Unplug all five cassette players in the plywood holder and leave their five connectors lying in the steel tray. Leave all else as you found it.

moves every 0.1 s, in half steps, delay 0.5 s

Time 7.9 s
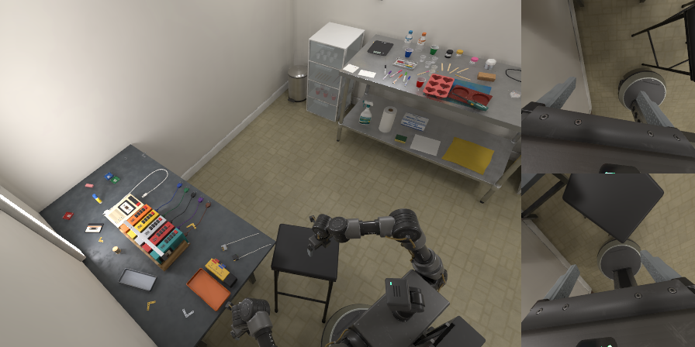C551 R535828394500600500581500559110e608753379 L452837311500600500581500558110e487765259

hold
B500500497
B500500490
B500500479
L502500504 B500500468
R503500503 B500500458
B500500449
L501498502 B500500441
B500500434
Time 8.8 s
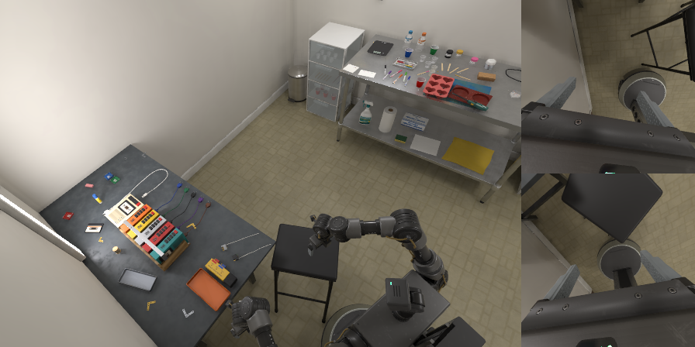C551 R537828395500600500582500557110e609753379 L452837314500600500582500557110e487765260

L501498502 B500500427
R503500501 B500500423
R503500501 B500500419
L503500501 B500500418
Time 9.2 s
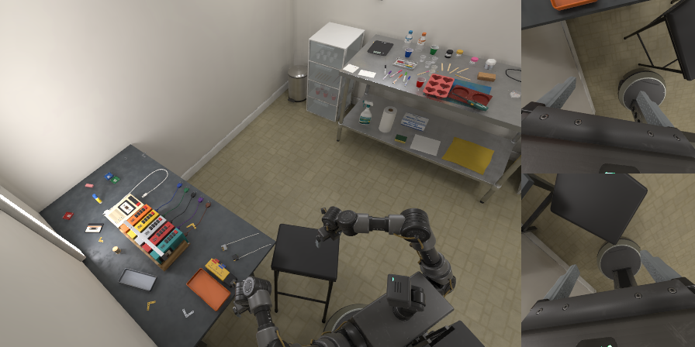C551 R549828404500600500589500546110e617753379 L454837335500600500589500546110e482765275

B500500417
B500500418
B500500419
B500500424
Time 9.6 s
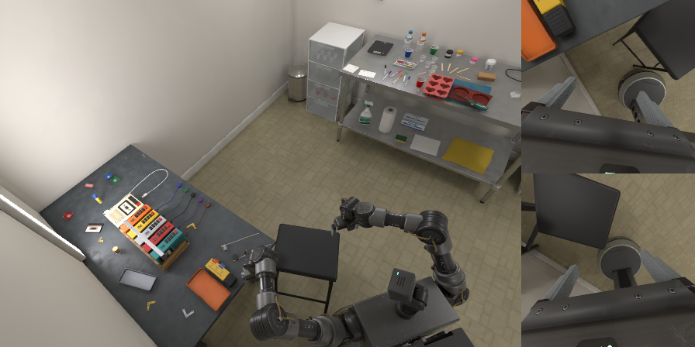C551 R571828415500600500596500526110e632753376 L464837368500600500597500526110e478765302

B500500428
B500500436
B500500443
L497500499 B500500452
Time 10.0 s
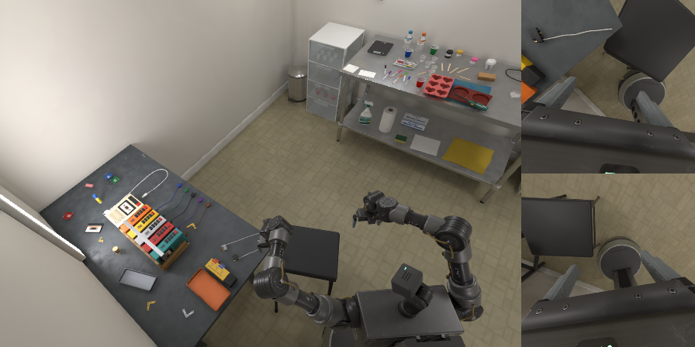C551 R598828421500600500600500502110e648753369 L483837401500600500600500502110e481765334

B500500460
B500500470
R497498499 L499498498 B500500481
B500500492
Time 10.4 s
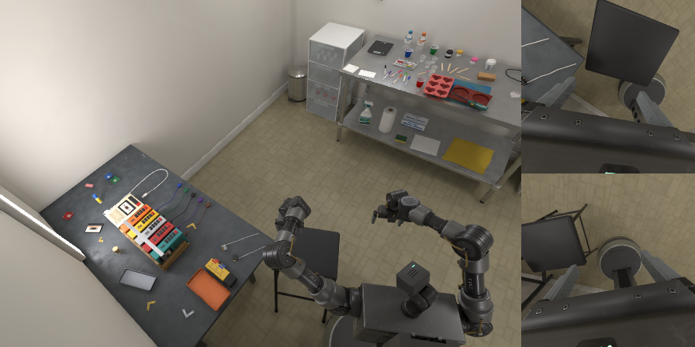C551 R621828421500600500598500482110e660753360 L504837425500600500598500482110e489765361

R496500500 L497500497 B500500498
B500500498
B500500496
B500500494
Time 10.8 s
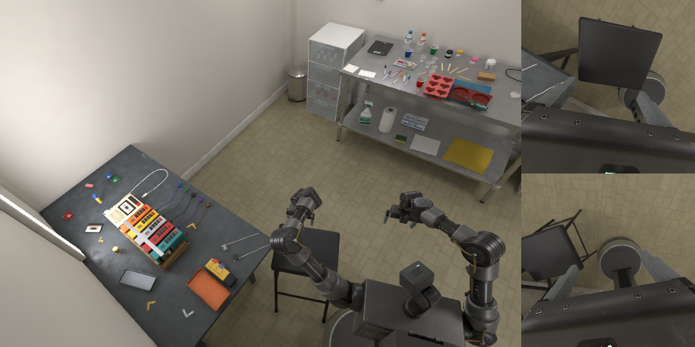C551 R633828420500600500596500472110e666753354 L517837436500600500596500471110e496765375

L502498499 B500500493
B500500491
B500500490
B500500488
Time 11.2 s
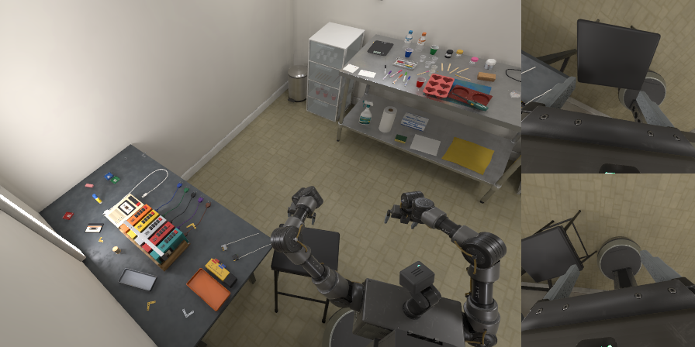C551 R634828419500600500596500471110e666753353 L518837436500600500595500470110e497765376

B500500486
B500500485
B500500485
B500500484
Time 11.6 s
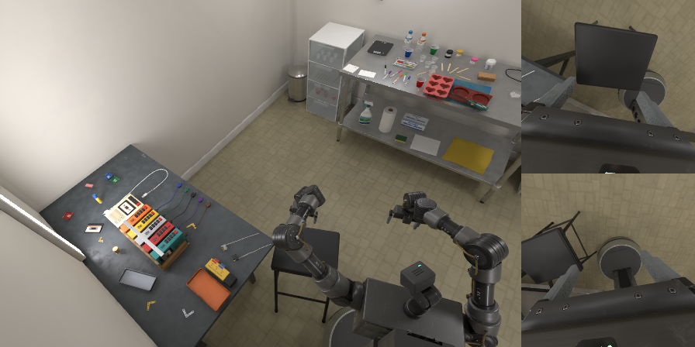C551 R637828419500600500595500468110e667753352 L521837438500600500595500468110e499765379

B500500483
B500500482
B500500482
B500500482
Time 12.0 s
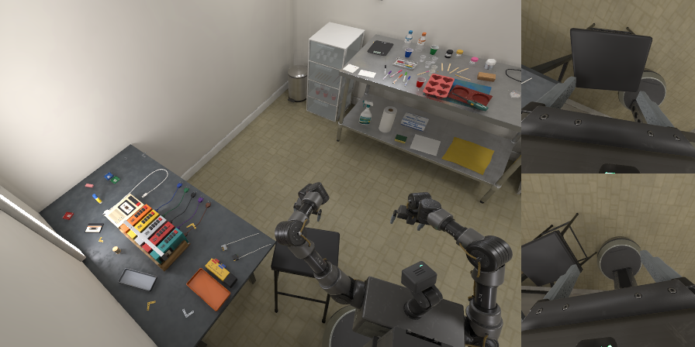C551 R641828418500600500594500465110e669753350 L527837442500600500593500464110e501765383

B500500482
B500500482
B500500482
B500500483
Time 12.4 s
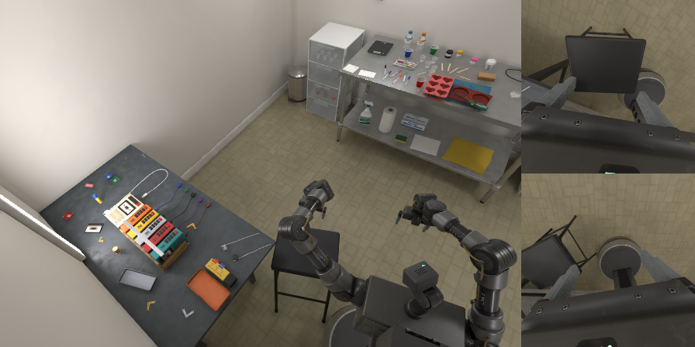C551 R647828416500600500592500460110e671753347 L533837446500600500591500460110e505765388

B500500484
B500500484
B500500485
B500500486
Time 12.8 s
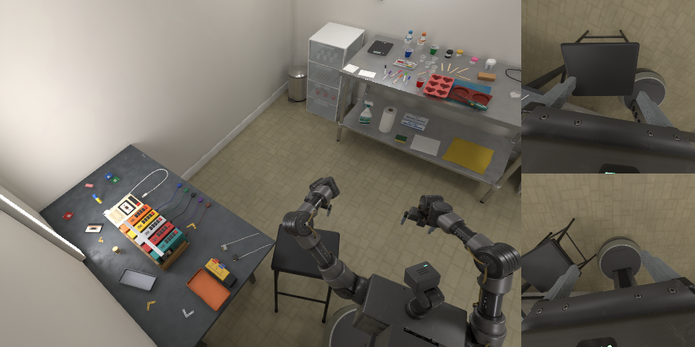C551 R652828414500600500589500455110e673753343 L541837450500600500589500455110e510765394

B500500488
B500500489
B500500491
B500500492
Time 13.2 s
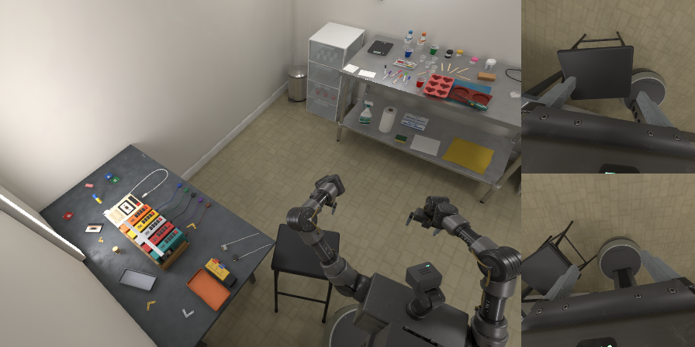C551 R657828412500600500587500451110e674753340 L548837453500600500587500451110e514765399

B500500494
B500500495
hold
hold
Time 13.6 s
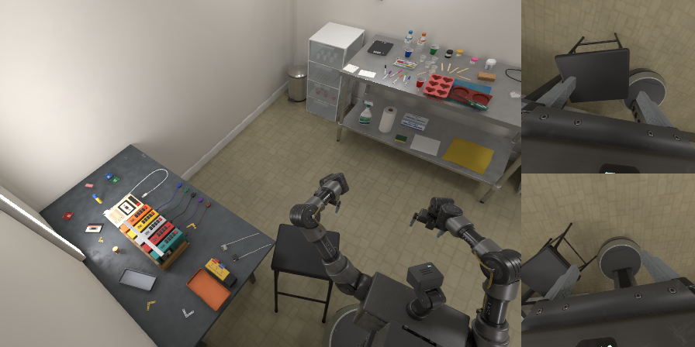C551 R661828410500600500585500448110e675753338 L553837455500600500585500448110e517765402

B500500499
hold
B500500499
B500500498
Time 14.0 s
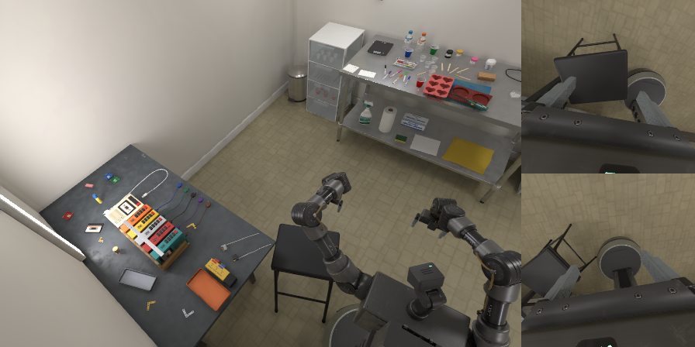C551 R663828409500600500584500446110e676753337 L555837456500600500584500446110e519765404

B500500497
B500500496
B500500496
B500500495
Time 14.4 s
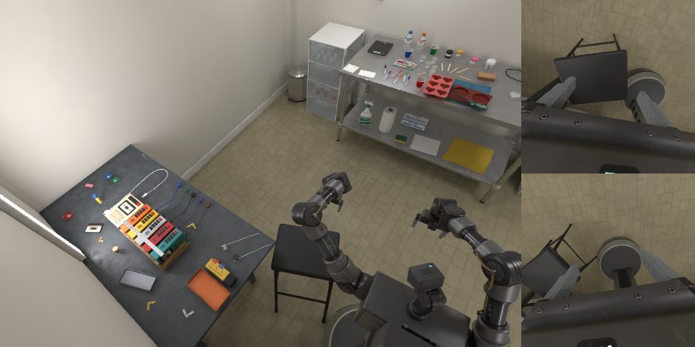C551 R663828409500600500584500446110e676753336 L556837456500600500584500446110e520765404

B500500495
B500500494
B500500494
B500500493
